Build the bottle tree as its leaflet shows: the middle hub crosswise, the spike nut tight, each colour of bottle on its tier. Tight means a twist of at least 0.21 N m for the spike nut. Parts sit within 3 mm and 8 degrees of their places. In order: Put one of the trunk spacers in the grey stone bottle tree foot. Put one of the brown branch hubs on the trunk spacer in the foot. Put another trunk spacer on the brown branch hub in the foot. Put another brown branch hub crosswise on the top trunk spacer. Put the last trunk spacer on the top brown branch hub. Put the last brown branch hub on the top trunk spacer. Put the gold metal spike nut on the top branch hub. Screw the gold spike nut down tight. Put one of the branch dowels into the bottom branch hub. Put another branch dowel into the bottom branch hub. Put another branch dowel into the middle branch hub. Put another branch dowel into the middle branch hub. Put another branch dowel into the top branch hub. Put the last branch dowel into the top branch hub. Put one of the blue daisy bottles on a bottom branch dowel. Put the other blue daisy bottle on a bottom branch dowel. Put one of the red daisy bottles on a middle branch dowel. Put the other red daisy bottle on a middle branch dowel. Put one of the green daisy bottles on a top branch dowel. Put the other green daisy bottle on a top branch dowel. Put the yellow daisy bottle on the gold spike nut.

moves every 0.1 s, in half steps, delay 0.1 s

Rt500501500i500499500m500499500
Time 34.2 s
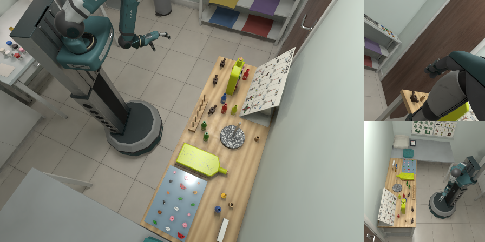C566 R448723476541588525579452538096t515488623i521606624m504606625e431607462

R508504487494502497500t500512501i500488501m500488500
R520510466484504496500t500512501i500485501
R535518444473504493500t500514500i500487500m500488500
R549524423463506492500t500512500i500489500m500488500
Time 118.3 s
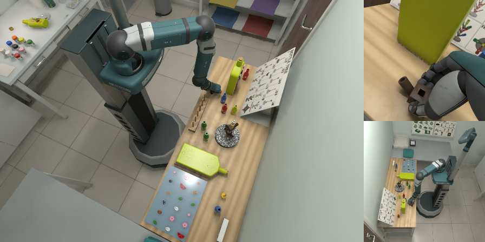C566 R531786430497593536597512477032t515522625i521568626m504569625e507646415

R500498504485474492500t500502500
R500498504477464489500
R499498506473458487500
R499498506473456487500
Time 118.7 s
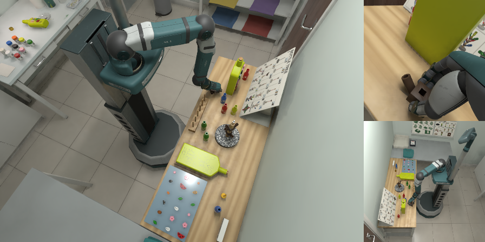C566 R531786430497597524600505495032t515523625i521570626m504569625e507646416

R497500506471456489500
R497500508469454492500
R497500508469454490500
R497500506471456489500
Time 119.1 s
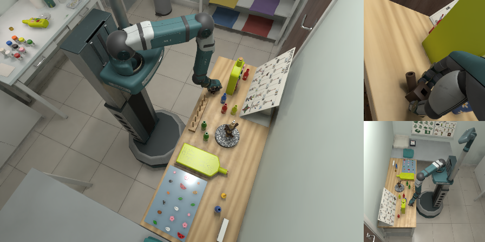C566 R531786430500600502596499528032t515523625i521570626m504569625e506645418

R495500505471456487500
R495500505472456483500
R493502505472456481500
R494502503473458477500
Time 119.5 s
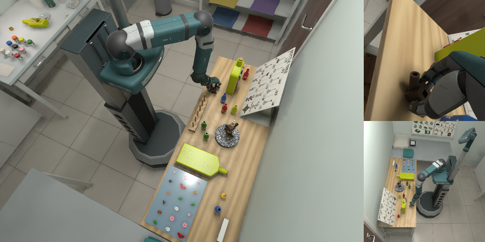C566 R531786431514598483581499558032t515523625i521570626m504569625e505646421

R492504501475460473500
R492504501475460471500
R492504501476462467500
R492506501476466463500
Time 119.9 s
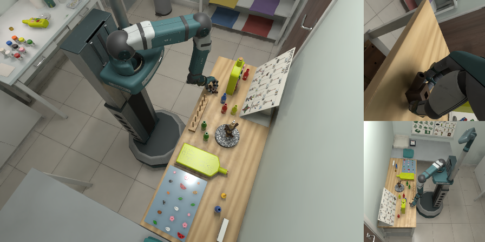C566 R530786431539588472560499580032t515524625i521570626m504569625e504650424

R492506499479468459500
R492506499479472457500
R494506499482478462500
R496506500489486473500
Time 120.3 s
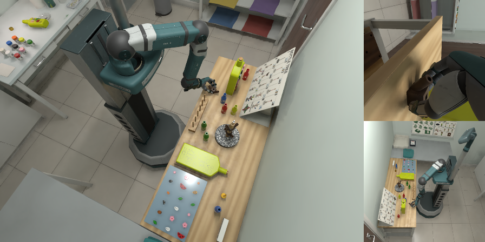C566 R530786431568567471539500592032t515524625i521570626m504569625e502661425

R498502500499498492500
R502496500508508515500
R504494500511512527500
R504496500507512525500
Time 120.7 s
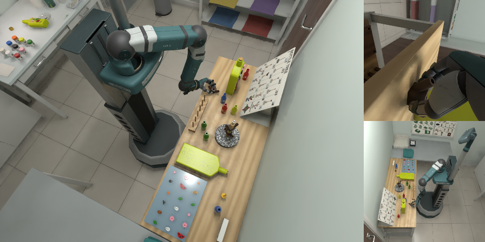C566 R529786431574562472536499593032t515524625i521570626m504569625e501665425

R502498500504508515500
R500498500503504506500
R500500500
hold
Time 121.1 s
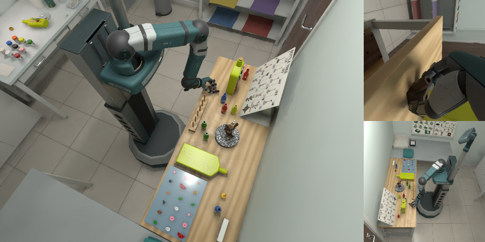C566 R530786431564571471541500591031t515524625i521570626m504569625e502659425

R500500500
Rt500506500i500493500m500495500
hold
Rt500501500i500498499m500495500
Rt501506498i500495498m500500499
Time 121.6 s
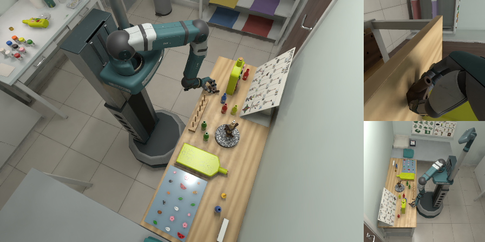C566 R530786431564572471541500591027t515525625i521567626m504567626e502659425

Rt502514496i499491497m500498498
Rt502521494i499487497m500496498
R500484498t502521494i499486496m500494498
R500458498
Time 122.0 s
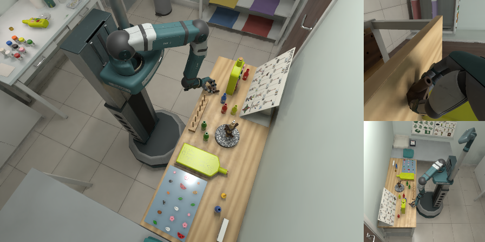C566 R530786431564572471541500591025t515526624i521567626m504566625e502659425

R504434484498502498500
R509418459497508494500
R514412433495512489500
R518412417495516487500
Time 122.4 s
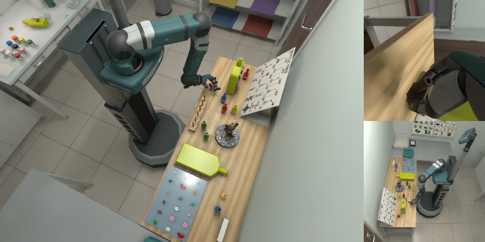C566 R530773427564570469544500590025t515526624i521566626m504566625e504647423

R521412410493518487500
R521412408491518487500
R521414406492518485500
R521416406489518487500
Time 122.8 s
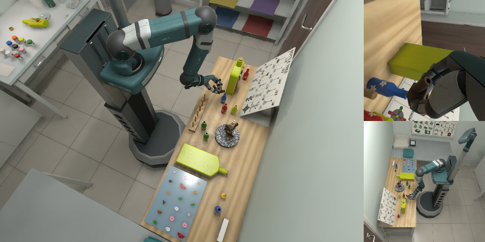C566 R534754409566563458554499584025t514526624i521566626m504566625e507632410

R523416404489518489500
R524416402491520491500
R522420400495522493500
R522426396498526498500
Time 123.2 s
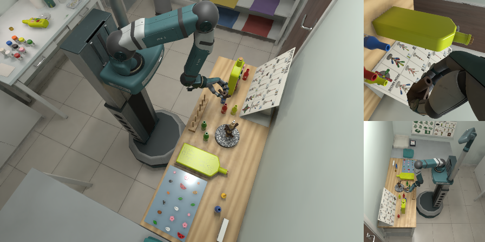C566 R539736390564554446565500576025t514526624i521566626m504566625e505617395

R525434390506530503500
R526444384513534510500
R526456384518534514500
R525470392522534517500
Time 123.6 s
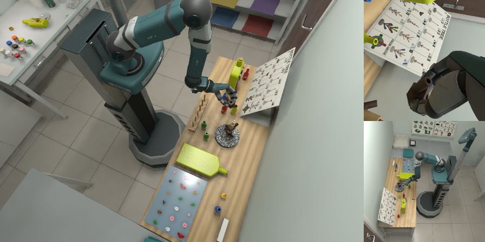C566 R544722367550558436579499561025t514526624i521566626m504566625e496600381

R520486416520528514500
R510506447513518508500
R505514472506510503500
R501510490
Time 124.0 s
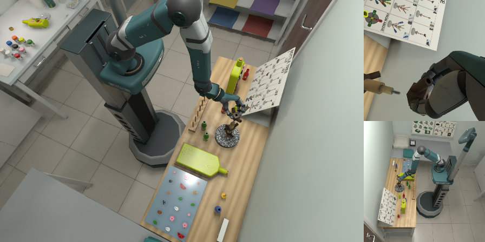C566 R547719349531571436590500544025t514526624i521566626m504566625e490593372

hold
hold
hold
R498510504496498498500
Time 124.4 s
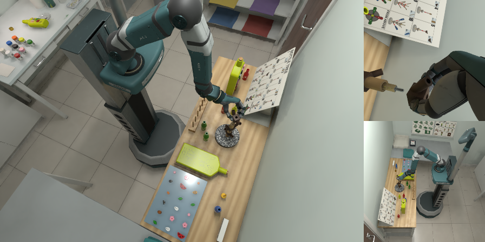C566 R547720348530571437591500542025t514526624i521566626m504566625e490594372

R495518505493494493500
R497526506493496495500
R500530504494496497500
R500530502498498498500
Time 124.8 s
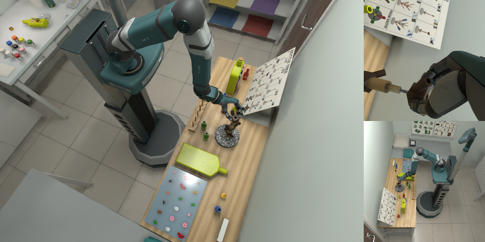C566 R547724349533568435589499545025t514526624i521566626m504566625e493598371

R498528502498500498500
R498526500496498498500
R500524500492496497500
R500524500491496495500
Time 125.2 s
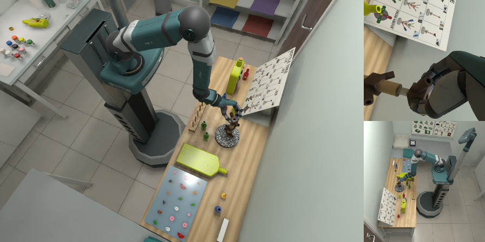C566 R547730349535566434589498546025t514526624i521566626m504566625e497605370

R498522500489494493500
R498522500487494492500
R498520500489494495500
R500514500
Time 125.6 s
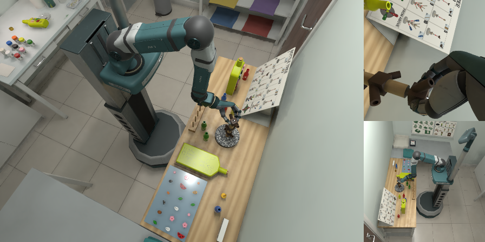C566 R547734349541559430587498549025t514527624i521566625m504566625e500612369

hold
hold
R500500502t503517495i500489497m500495498
R498498504t501507498i500495499m500498499
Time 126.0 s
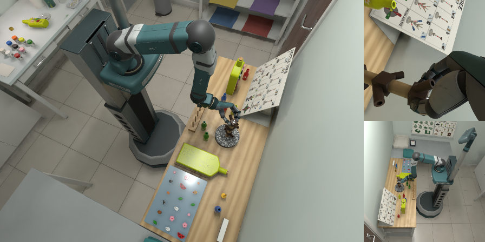C566 R547736349542556429586499550025t514527624i521566625m504566625e501615369

R488486519500496500500t500499500i500501500m500501500
R480468530504498498500t500498500i500503500m500503500
R502446498519510496500t500496500i500504500m500505500
R534436450531526494500t500493500i500508500m500507500
